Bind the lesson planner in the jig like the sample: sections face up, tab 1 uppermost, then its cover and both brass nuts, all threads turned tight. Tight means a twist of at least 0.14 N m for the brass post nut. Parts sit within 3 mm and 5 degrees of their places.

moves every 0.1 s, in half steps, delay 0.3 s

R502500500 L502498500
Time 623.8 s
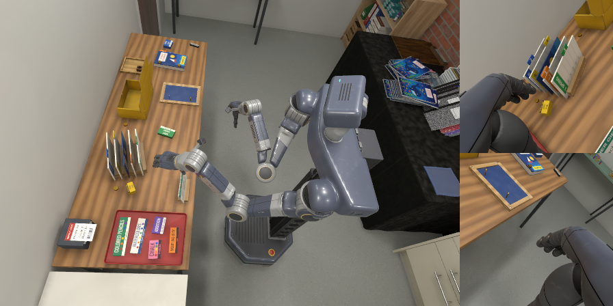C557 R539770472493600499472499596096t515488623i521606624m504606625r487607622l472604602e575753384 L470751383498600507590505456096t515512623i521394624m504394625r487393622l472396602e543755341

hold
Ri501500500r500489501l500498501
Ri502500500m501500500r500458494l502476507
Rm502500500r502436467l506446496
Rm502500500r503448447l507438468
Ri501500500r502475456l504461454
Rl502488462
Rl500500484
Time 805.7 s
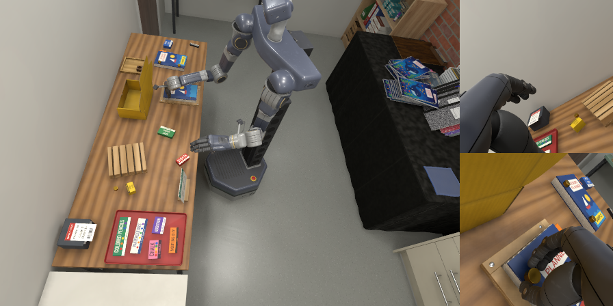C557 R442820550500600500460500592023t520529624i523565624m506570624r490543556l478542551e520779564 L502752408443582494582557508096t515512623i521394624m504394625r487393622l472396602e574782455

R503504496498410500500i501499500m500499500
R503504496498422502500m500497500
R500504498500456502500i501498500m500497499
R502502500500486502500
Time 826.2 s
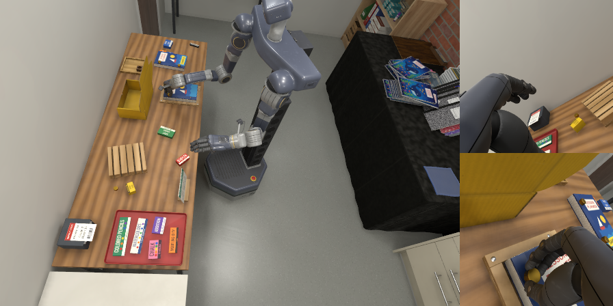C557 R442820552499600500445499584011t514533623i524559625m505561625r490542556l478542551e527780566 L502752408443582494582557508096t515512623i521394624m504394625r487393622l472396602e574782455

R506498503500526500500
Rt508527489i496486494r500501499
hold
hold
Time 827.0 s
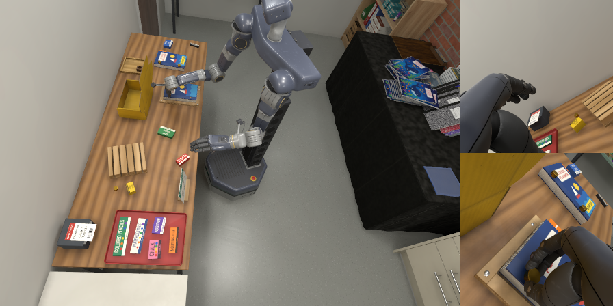C557 R442820552499600500480500598012t514533624i524559625m505560625r490543556l478542551e517777564 L502752408443582494582557508096t515512623i521394624m504394625r487393622l472396602e574782455

R504500501498434500500t499497500i500503500m500504500e560516516
R504500501498410500500t499495500i500507500m500507500r500499502l500499501
R502500498498402500500t500494500i500508500m501506500r500498504l501497503
R501500496498404502500t501496500i499508500m501505500l501497504
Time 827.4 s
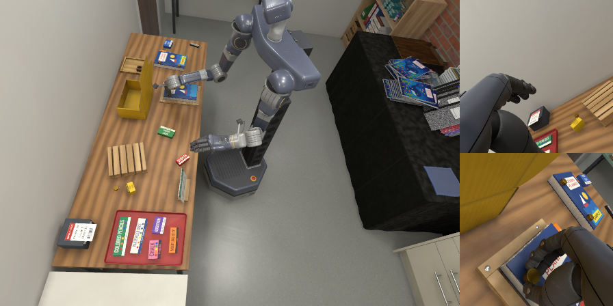C557 R442820552500600500464500593016t515530624i525561625m505562625r490543556l478542551e521779565 L502752408443582494582557508096t515512623i521394624m504394625r487393622l472396602e574782455

R498498498498408502500i499507500m501503500r500499506l501498505
R500498500499414504500m501503500
R500498500499432504500i500502501m501501501r500499503
R500498500499464504500i500499501r500500502l500500502
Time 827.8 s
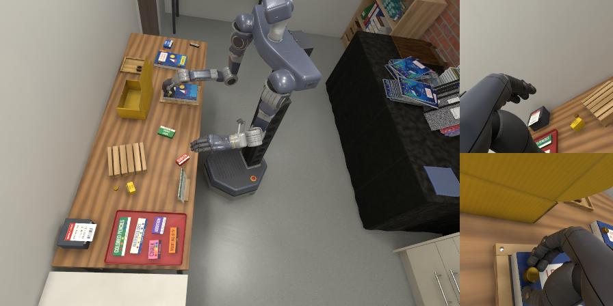C557 R443820552501600499414501550028t514525624i524568625m506568625r490541559l479540553e540782564 L502751408443582494582557508096t515512623i521394624m504394625r487393622l472396602e574782455

R500498502i500497500m500499500r500500502
Rr500500502l500500502
Rm499499500r500500502
Rt500501500i500499500l500500501
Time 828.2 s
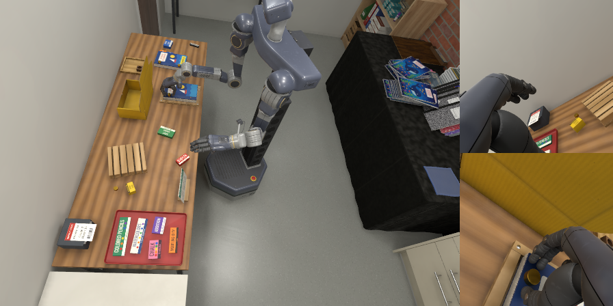C557 R443820552500600500400500505032t515524624i523572626m507570626r490540563l479539557e546782560 L502752408443582494582557508096t515512623i521394624m504394625r487393622l472396602e574782455

Rt500504500i500496500m500495500
R504500503m500495500
R503500505i500496500m500495499
Rt500503500i500496500m500495500
R502500502500506500500t500503500i500496500m500495500
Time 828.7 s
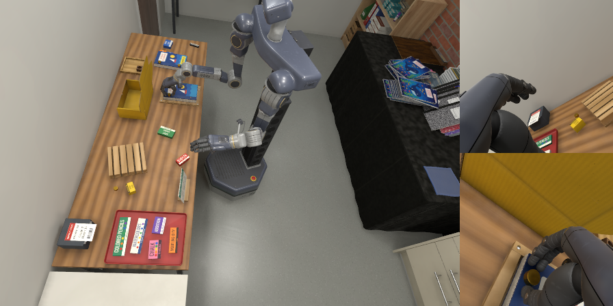C557 R443820552499600500400499504026t515526624i523567625m506567625r490540566l478539559e546782560 L502752408443582494582557508096t515512623i521394624m504394625r487393622l472396602e574782455

R502500500500520500500t500503500i500496500
R502500500500532498500t500503500i500496500m501500500
R502500500500538498500i500499500m500498499
R502500500500542500500t501514496i499494498m499492497r500500498l501500499
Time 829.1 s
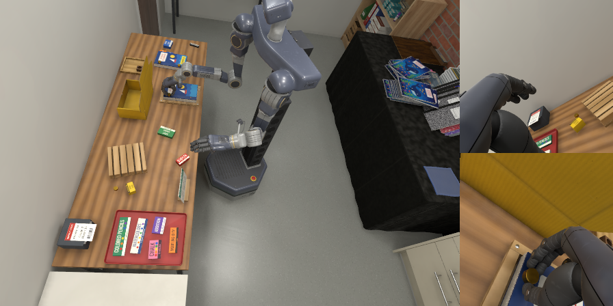C557 R443820553499600500400499508018t515529624i523563625m506561625r490540566l478539559e546782560 L502752408443582494582557508096t515512623i521394624m504394625r487393622l472396602e574782455

R502500500500544500500t503525491i498489496m499486494r500500497l501500497
R502500500500536500500t504529488i498487495m499485493
R502500502500518500500t506529488i498486495m499484493r500500497
R502498502500506500500r500500497l501501497
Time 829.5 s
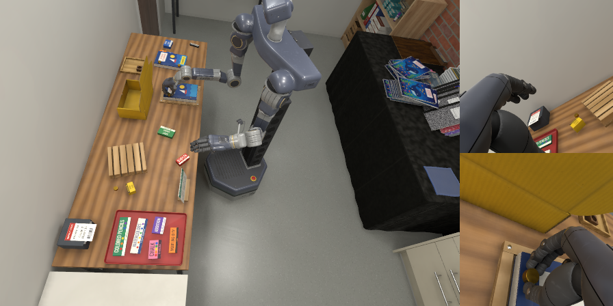C557 R443820552500600500407500537014t514531624i524561625m506560625r490540565l479539559e544782562 L502752408443582494582557508096t515512623i521394624m504394625r487393622l472396602e574782455

Rt508528488i497486495
Rr500500497
R502498500500508500500t509528488m501486493r500500497l500500498
R502500500500522500500
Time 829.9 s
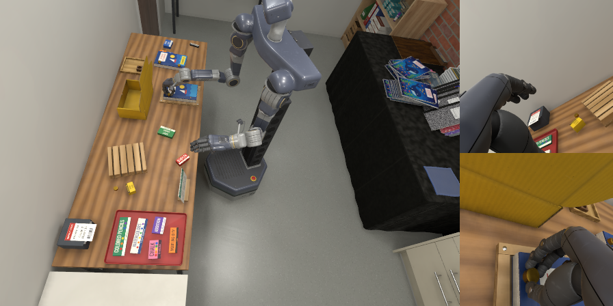C557 R443820552499600500412500548011t512533623i525560625m505558625r491540561l479539555e541782563 L502752408443582494582557508096t515512623i521394624m504394625r487393622l472396602e574782455

R502500502500534498500
R502500500500538498500i496485494r499501498l500501499
R500500498500538500500e454494517
R500500498500540500500t511528488l500501499
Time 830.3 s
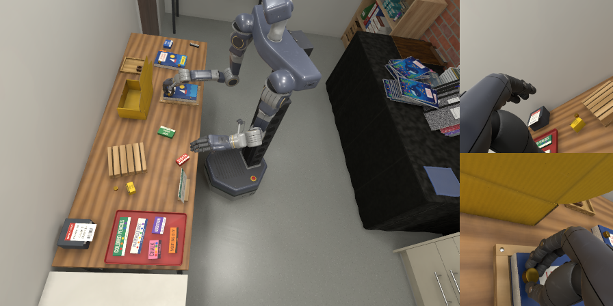C557 R443820553499600500418499557012t512533623i525560625m507559625r491540558l479540553e540782564 L502751408443582494582557508096t515512623i521394624m504394625r487393622l472396602e574782455

R502500500500532500500
R502500500500516500500t513529487r500502499l500501499
hold
hold
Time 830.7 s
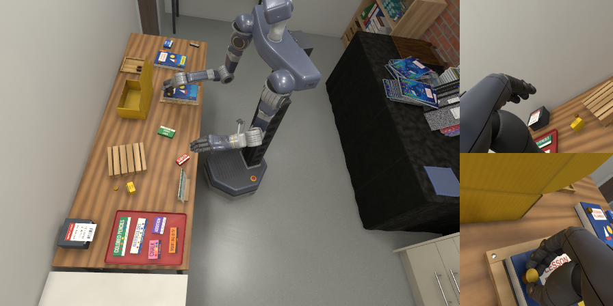C557 R443820552499600500437499578012t511533623i524560625m507559625r490541557l479541552e531781567 L502752408443582494582557508096t515512623i521394624m504394625r487393622l472396602e574782455

R502500500498516498500
R502500500498534498500
R500500500500540500500t514528488
R500500500500540500500
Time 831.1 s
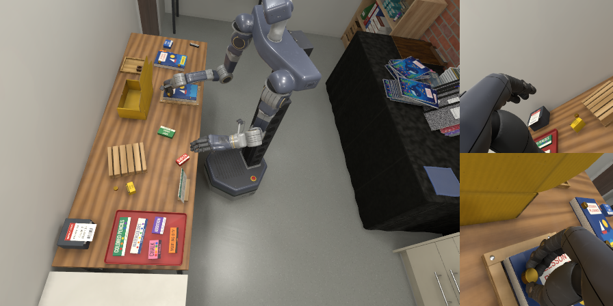C557 R443820552499600500441499581011t511533623i524560625m507559625r490543556l478542551e529781567 L502751408443582494582557508096t515512623i521394624m504394625r487393622l472396602e574782455

R500500500500540500500t515528487i497484493
R500498502500536500500
R500498502498524500500t516529487i496485494
hold
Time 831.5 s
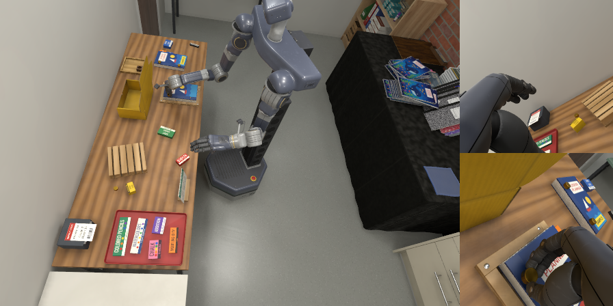C557 R443820552499600500467500594010t511533623i524560625m507557625r490543556l478542551e521779566 L502752408443582494582557508096t515512623i521394624m504394625r487393622l472396602e574782455

hold
Rt516529487i497483493m499492495
Rt512522491i499486495m499500500
Rt504507498i500494498m500505503
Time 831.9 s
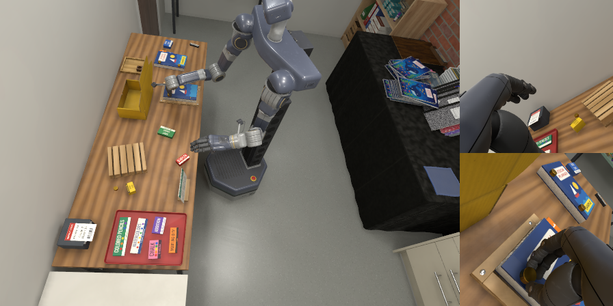C557 R444820552500600500480500598008t513534623i523561625m506552622r490543556l478542551e517777565 L502751408443582494582557508096t515512623i521394624m504394625r487393622l472396602e574782455

Rt499498500i500500499m501506503
Rt500497500i499501500m501507503
Rt500497500i499503500m501507502
Rt501496500i500504500m501509503
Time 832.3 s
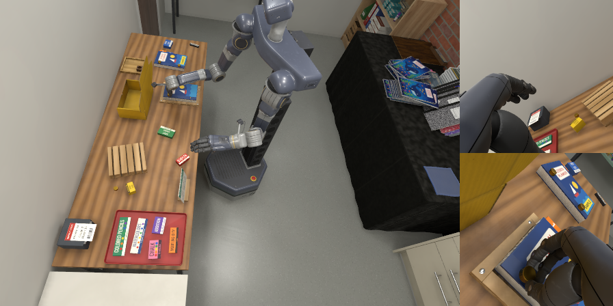C557 R444820552500600500480500598006t513534623i523563625m505548620r490543556l478542551e517777565 L502752408443582494582557508096t515512623i521394624m504394625r487393622l472396602e574782455

Rt502493500i500508500m501518504r500500503l500498504
Rt503493501i501505500m500519504r500499504l500499503
Rt502496501i501501501m500518503r500498507l501498506
Rt501499501m500505501r500499504
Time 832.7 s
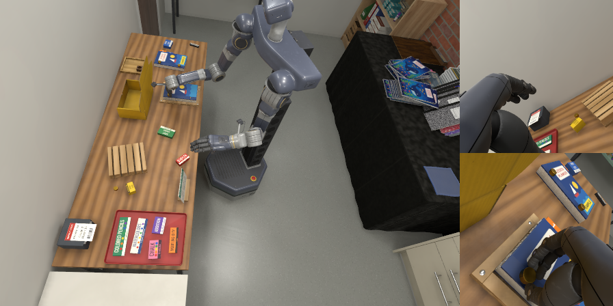C557 R443820552500600500481500598017t512529623i523566625m506556622r490543556l478542551e516777565 L502752408443582494582557508096t515512623i521394624m504394625r487393622l472396602e574782455

R504500501500496500500m500498500r500501503l500500503
R502500500500482500500m500495500r500500502l500500502
R502500498500464500500i500499499r500500502l500500502
R500500498500442500500
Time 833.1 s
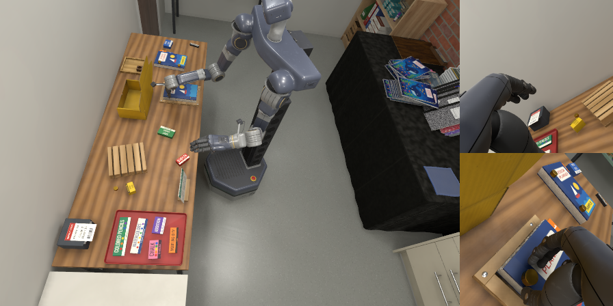C557 R442820552500600500480500598032t515524624i524569626m507573625r490541563l479539557e516777565 L502752408443582494582557508096t515512623i521394624m504394625r487393622l472396602e574782455

R501500496498422500500r500499501
R503500496498414500500r500499501
R502500498500414502500
R500500500498414502500
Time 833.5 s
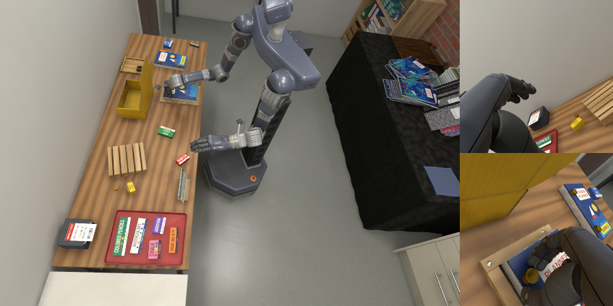C557 R442820552500600500449500586029t515524625i524568625m506569625r490541565l478539559e523779566 L502752408443582494582557508096t515512623i521394624m504394625r487393622l472396602e574782455

R500500502500420502500
R500498502502450502500m500501500
R502498502500482502500
hold
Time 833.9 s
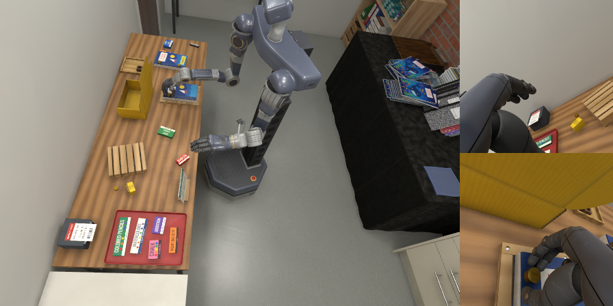C557 R443820552501600499407501538029t515524625i524568625m506568625r490540565l478539559e541782563 L502751408443582494582557508096t515512623i521394624m504394625r487393622l472396602e574782455

R502500500
Rt500505500i500497500m500496500
Rt500506500m500495500
R502500502i500496500m500495500
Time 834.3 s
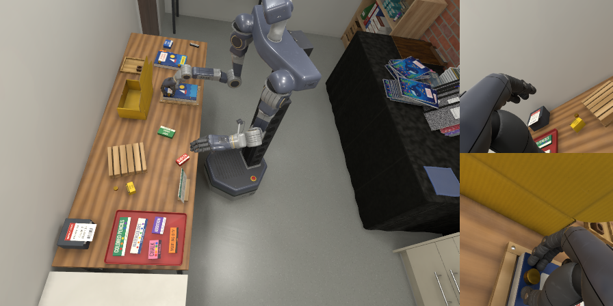C557 R442820552500600500403500524029t515524625i524568625m506569625r490540565l478539559e545783561 L502752408443582494582557508096t515512623i521394624m504394625r487393622l472396602e574782455

Rt500505500i500496500m500495500
R502500502500502500500t500504500m500495500
R502500500500514500500t500505500i500496500m500498500
R502502500500528500500t500500499i500496500m500500499
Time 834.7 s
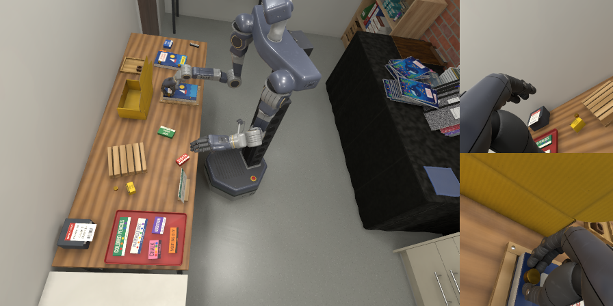C557 R442820552500600500403500524020t515530625i524565625m506564625r490540565l478539559e545783561 L502752408443582494582557508096t515512623i521394624m504394625r487393622l472396602e574782455

R502502500500546498500i500496500
R502502500502558498500t502509497i499498499m500495498e456496528
R502500502502540500500t503521494i498494497m499489496r500500498l500500498
Rt503524492i498492497m499486495r500500497l501500497
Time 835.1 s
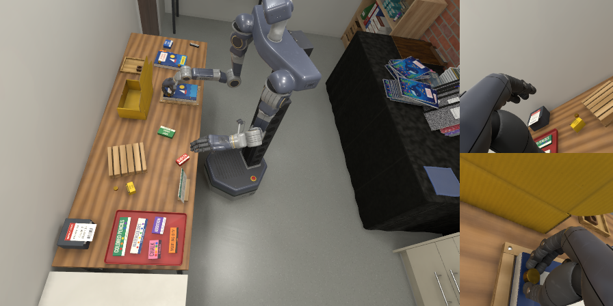C557 R442820552500600499407500538017t514531625i524561625m507563625r490540565l478539559e543782562 L502752408443582494582557508096t515512623i521394624m504394625r487393622l472396602e574782455

R504498503500502500500t502525491i499491497
Rt502526490i498489496m499486494r500500497l501501498
R500500502500504500500t502530488i498486495m499484493r500500497l501500498
R502500502500522500500l500500498
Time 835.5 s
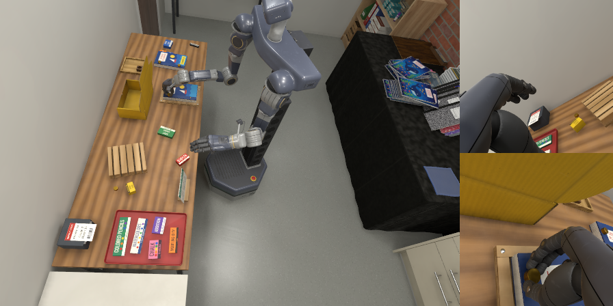C557 R442820552500600500419500558013t516533624i524561625m506562625r490540563l479539557e538782565 L502752408443582494582557508096t515512623i521394624m504394625r487393622l472396602e574782455

R501500504500540500500t503529487r500500497l500500498
R501500504500548500500m500483492l500500498
R501500504500548500500
R501500504500532500500t506528487i496488495r500501498l500501498
